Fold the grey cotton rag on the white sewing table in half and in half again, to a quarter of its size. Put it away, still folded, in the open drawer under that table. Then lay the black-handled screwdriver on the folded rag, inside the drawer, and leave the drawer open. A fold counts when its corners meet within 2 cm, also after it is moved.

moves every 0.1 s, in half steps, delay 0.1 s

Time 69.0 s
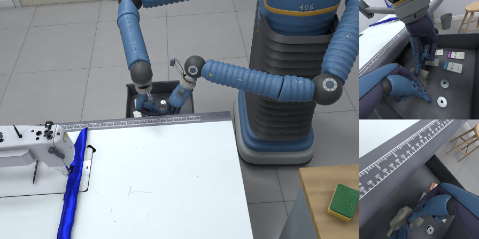C550 R463783497561580502420561498002t516522645i516540641m506538570r491536557e433720619 L477784507486594530553481583008t517476645i515442642m506465579r491469571e619738480

L513500496
L513500498
L513500498
L511502498i499500501
L508502499
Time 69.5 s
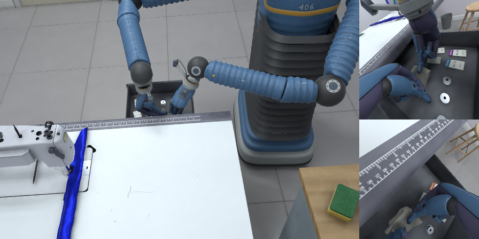C550 R463783497561580503420561498002t516522645i516540641m506538570r491536557e433720619 L480784506485594530553482583007t517476645i516443642m506465579r491469571e621738479

hold
hold
L504488503500500500500i499498501
L509478504
L515468509495498503500
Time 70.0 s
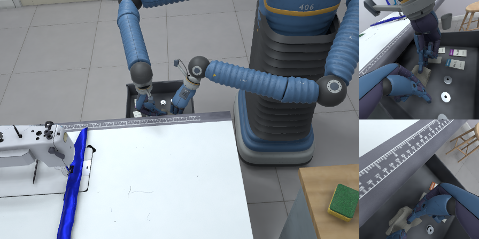C550 R463783497561580502420561498002t516522645i516540641m506538570r491536557e433720619 L481783506485594530553482583008t517476645i515442643m506465579r491469571e622738479

L520462512491494506500i500501500
L520464512491494506500
L517474509493496505500i500501499
L509484506
hold
